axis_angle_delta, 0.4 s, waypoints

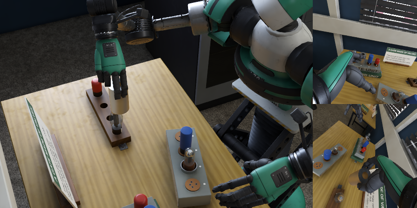R 521 -139 280, 0 0 -100, 41 91 0, 46, tips 15 12 124, 24 72 125, 6 73 125, -10 42 56, -22 42 51. L 466 255 259, 20 -71 -68, -98 -18 -10, 96, tips 15 12 123, 21 -106 124, 4 -106 125, -13 -107 122, -28 -104 102. Base. Camera 974 650 1080, -43 -58 -69, -81 59 0

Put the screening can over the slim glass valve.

right position: -6.6 13.3 -3.4; rotation: 0.00 -0.01 1.00 26.0; gripper: 3.1; thumb: 0.1 1.9 -0.2; index: -0.1 -0.9 -0.2; middle: 0.0 -1.0 -0.3; ring: 0.0 0.0 0.0; little: 0.0 0.0 0.0
left position: 0.0 0.0 0.0
base: 0.0 0.0 0.0
